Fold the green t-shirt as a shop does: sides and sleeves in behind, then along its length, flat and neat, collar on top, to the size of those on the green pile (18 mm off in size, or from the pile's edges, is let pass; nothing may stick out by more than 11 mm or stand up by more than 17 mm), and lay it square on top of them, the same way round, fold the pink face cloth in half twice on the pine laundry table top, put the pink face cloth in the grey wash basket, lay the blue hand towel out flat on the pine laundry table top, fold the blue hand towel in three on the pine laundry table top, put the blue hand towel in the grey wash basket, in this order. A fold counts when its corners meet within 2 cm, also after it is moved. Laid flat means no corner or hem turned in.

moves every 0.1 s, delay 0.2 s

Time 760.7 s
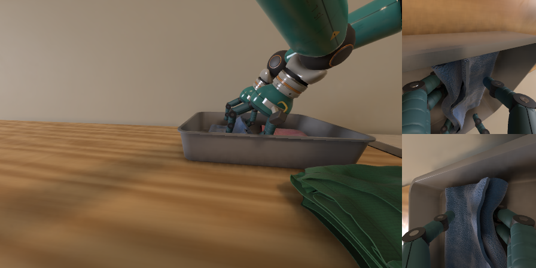C517 R532532386458581541586550490046t500468646i512532647m488531647e596461303 L527530343458581541414450509047t500532645i512468647m488469647e495462275 E491517

R500494500499500497500 L500494499500500497500
R500494499499500497500 L501494500499500497500e491493504
R501493499500500497500 L501493500499500496500
R501491499500500496500 L501492499499500497500
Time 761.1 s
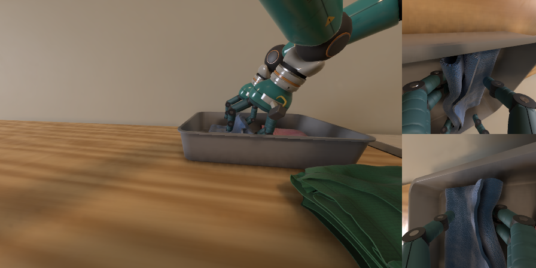C517 R532529386462584540589545490046t500468646i512532647m488531647e594458303 L528528342462583540411455510047t500532645i512468647m488469647e491457277 E491517

R501488499500500496500 L501488499500500497500
R501488499499500497500 L501488499500500497500
R502488499499500497500 L501487499500500497500
R502488498500500497500 L503488498499500497500
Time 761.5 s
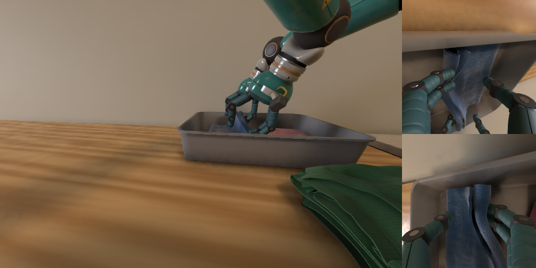C517 R533525386467585540591540490046t500468646i512531647m488531647e593455303 L528524342466585540409460510046t500532645i512468647m488469647e488452279 E491517

R502487498500500497500 L502488499499500496500
R502489498499500496500e496489499 L502489498499500496500
R501489499499500496500 L501490498500500497500
R501490499500500497500 L501490499500500497500
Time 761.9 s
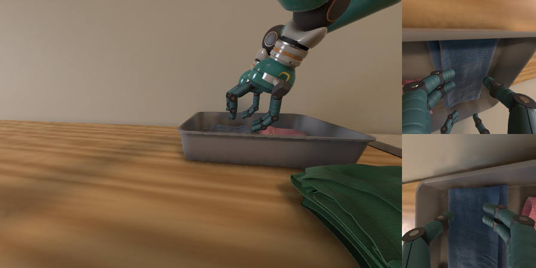C517 R534520385471587539593536490046t500468646i512531647m488531647e593451302 L529519342471587539407465510046t500532645i512468647m488469647e486447279 E491517

R501493498500500497500 L500492499499500497500
R501490499500500497500 L500490499500500497500
R500490499499500497500 L500491498500500497500
R500490498499500497500 L500490499499500497500
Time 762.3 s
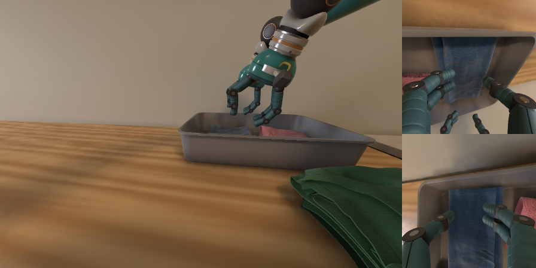C517 R534516384475589539595531490046t500468646i512531647m488531647e592449302 L530515341475589539405469510046t500532645i512468647m488469647e483443279 E491517

R500491498 L500491498
R500493499 L500492499
hold
R500499500
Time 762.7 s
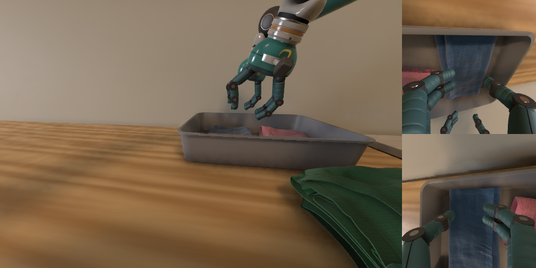C517 R535512384478590538596527490046t500468646i512531647m488531647e591447302 L530511340478590538405472511046t500532645i512468647m488469647e481440279 E491517

hold
hold
Rt500493500i500507500m500508500 Lt500508500i500493500m500492500
R500500500500501499500t500485500i500515500m500516500 L499500500500500499500t500516500i500484500m500483500
R500500501t500477500i500523500m500524500 L499501500499500498500t500524500i500476500m500476500
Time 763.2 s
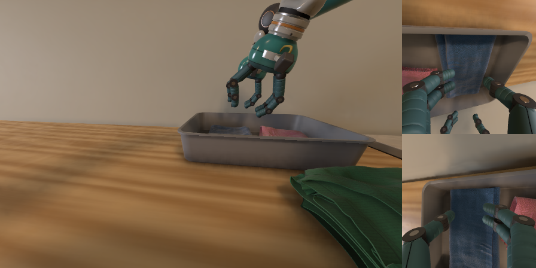C517 R535512384478590538596527490052t500465646i512534647m488534647e591446302 L530510340478590538404472511052t500535645i512466647m488466647e481440279 E491517

R499501501500500498500t500474500i500527500m500527500 L499501500498500498500t500524500i500473500m500473500
R499502501500500497500t500472500i500526500m500526500 L498501501498500498500t500528500i500472500m500472500
R499502502500501497500t500480500i500521499m500521499 L498501502498500498500t500521500i500483500m500483500
R498503502500501497500t500489500i500514499 L498502501497500498500t500514499i500488499m500488499
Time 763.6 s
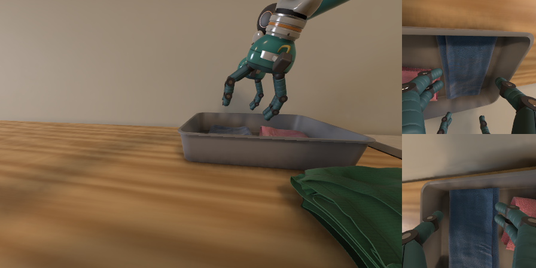C517 R534512384482590539596524489113t500434647i512564648m488565648e589446302 L529511340481591536404476511115t500566646i512434647m488434647e479440280 E491517

R498504502500500497500t500493499m500506499 L498503501497500497500m500495499
R499504502500501496500t500496499i500502500 L497504501497500497500
R499504502499501496500t500498499 L497505501497500497500
R499505502499501496500 L498505501497500497500i500499500
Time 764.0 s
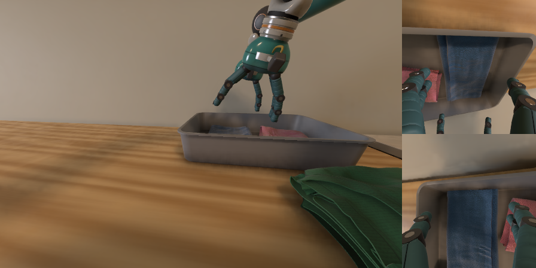C517 R534514385486591539597520488126t500425646i512574646m488574646e586446303 L528512341484593532403479512126t500575645i512427647m488427646e477441282 E491517

R499506501500501496500 L499506501497501497500
R499506501500500496500 L499506501497501497500
R499505501500500496500 L498506501497500497500
R499506501500501496500 L498506501497500497500
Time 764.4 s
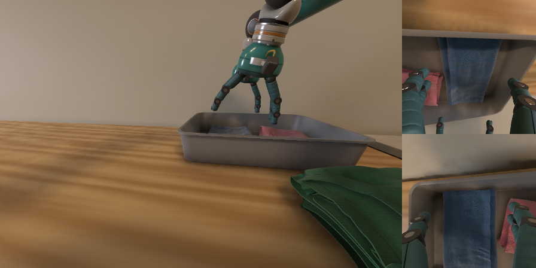C517 R534516386493592538598513487126t500425645i512574647m488574646e583447305 L528515341490596528402485514126t500575645i512426646m488426646e474443284 E491517

R499506501500501497500 L498507500497500497500
R500506501500501497500 L499508500497500497500
R500507501500501496500 L500507500497500497500
R499508500 L500507501497500497500
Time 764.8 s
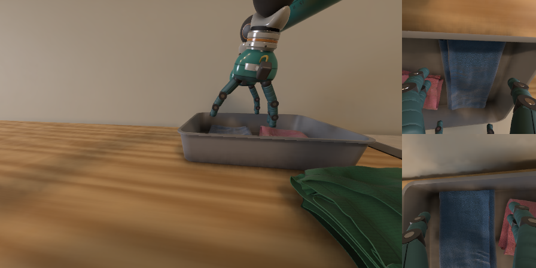C517 R534519386498592538599509486126t500425645i512574647m488574646e580447306 L527518341493597524402490514126t500575645i512426646m488426646e472445285 E491517

R499508500 L499508501497500497500
R500509500 L499509500
R501509500 L500509500
R500510500 L500510500
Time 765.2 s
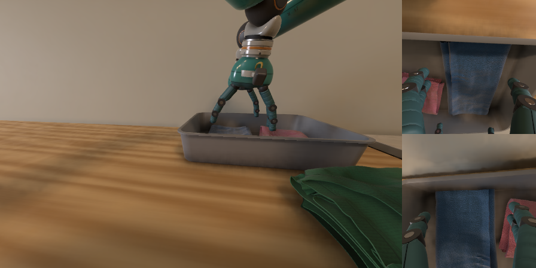C517 R533522386500592538599506485126t500425645i512574647m488574646e578449307 L527521341497598520401494515126t500575645i512426646m488426646e470447286 E491517

R500510500 L500511500500500501500
R500511500500500501500 L500513500
R500512500 L501513500
R500512500 L500512500500500501500
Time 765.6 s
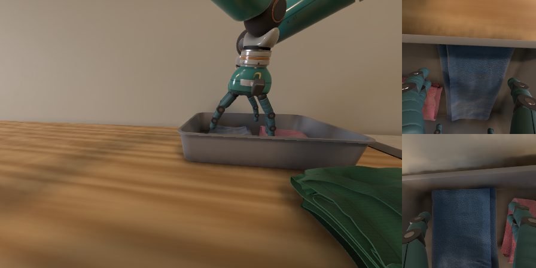C517 R533527386499592538599507485126t500425645i512574647m488574646e578451307 L527526341496598520401493515126t500575645i512426646m488426646e471450287 E491517

R500510500 L500511500
R500508500e499501500 L500510500
R500507500500500501500e499501501 L500508500
R500505500e501502500 L500506499
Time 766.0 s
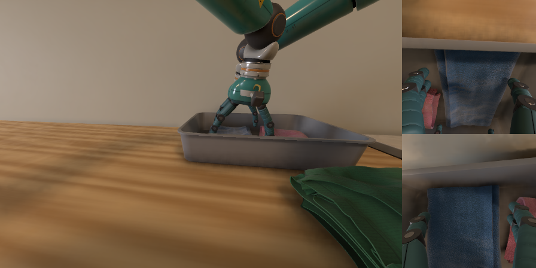C517 R533531386499592538599507485126t500425645i512574647m488574646e578453308 L527531341495598520401492515126t500575645i512426646m488426646e472453287 E491517

R501502501e500501500 L500503500
R500502500 L500502500
hold
hold
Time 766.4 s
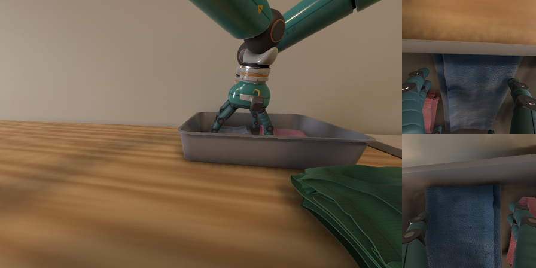C517 R533533386498592538599508485126t500425645i512574647m488574646e578453308 L527533341495598520401492515126t500575645i512426646m488426646e472454287 E491517

hold
R500501500 L500502500
R500503500 L500504500
R500506500500500499500 L500505500
R500507500 L500506500
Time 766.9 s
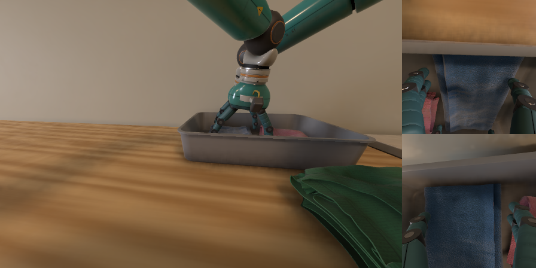C517 R533534386498592538599508485126t500425645i512574647m488574646e578454308 L527534341495598520401492515126t500575645i512426646m488426646e472455287 E491517

R500508500500500499500 L500507500
R500508500500500499500 L500507500
R500508501500500498500 L500507500500500499500
R500507501 L500507500
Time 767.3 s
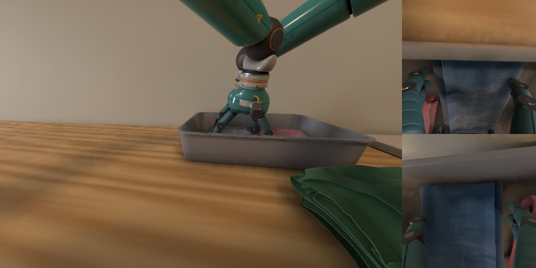C517 R533537386499593538599507485126t500425645i512574647m488574646e577455308 L527536341495598520401492515126t500575645i512426646m488426646e472456288 E491517

R500506500 L499506500
R500505500 L500504500
L500502500
hold
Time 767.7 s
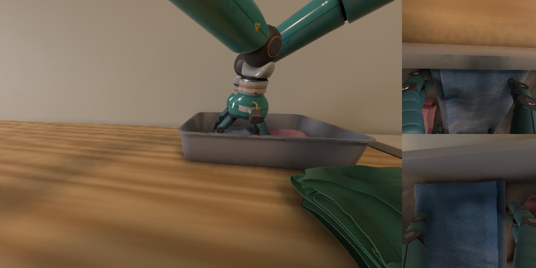C517 R533539386501593538599505485126t500425645i512574647m488574646e576457309 L527539341496598520401493515126t500575645i512426646m488426646e472458288 E491517

hold
R501501499500500499500t500506500i500495500m500494500 L501501500500500498500t500494500i500505500m500506500
R502501499499500498500 L502502500500500497500
R502501500i500495500m500495500 L502501500t500494500i500505500
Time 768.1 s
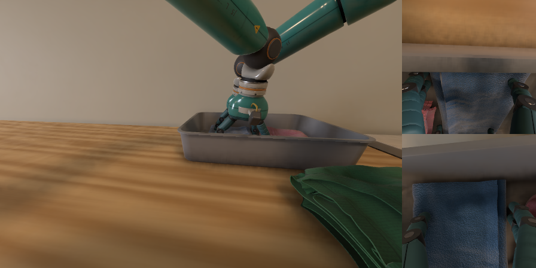C517 R533540386501593538599505485126t500425645i512574647m488574646e575457309 L527539341496598520401493515126t500575645i512426646m488426646e472458288 E491517

R502500500t500502500i500501500m500499500 L503500499t500499501i500501500m500501500
R503500499t500505502i500496501m500496501 L503501499t500494502i500504501m500504501
R503500499t500511503i500492502m500491502 L503500500t500488503i500509502m500509502
Rt500514504i500488503m500488503 Lt500484504i500511503m500511503
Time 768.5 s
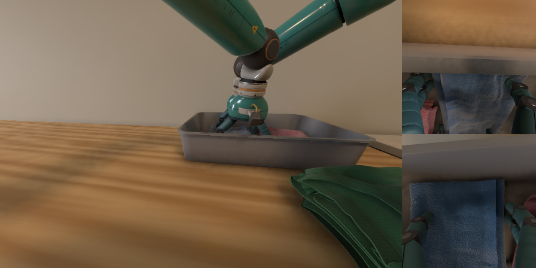C517 R534540386502593537599503485121t500431645i512570647m488568647e576457309 L528540341499598520401496515122t500571645i512431647m488432647e472458288 E491517

Rt500512502i500490502m500490502 Lt500487502i500509502m500509502
Lt500493501i500505501m500505501
Rt500502500i500498500m500499500 Lt500499499i500500499m500500499
Rt500498499i500501499m500501499 Lt500502499m500498499
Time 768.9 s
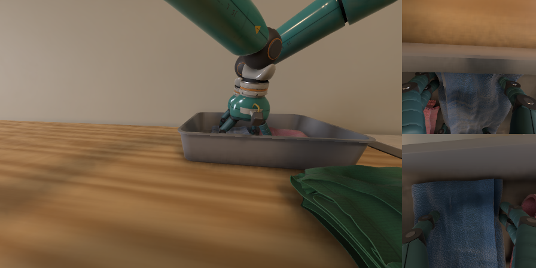C517 R535540386502593537599503485097t500443649i512559649m488557649e576457309 L529539341498598520401495515099t500558648i512440649m488442649e472458288 E491517

Rt500497498i500502498m500502498 Lt500503499
Rt500497498 Lt500502499i500499499m500499499
Rt500499499i500500499m500500499 L500501500i500500499
Rt500500499i500499499 Lm500500499
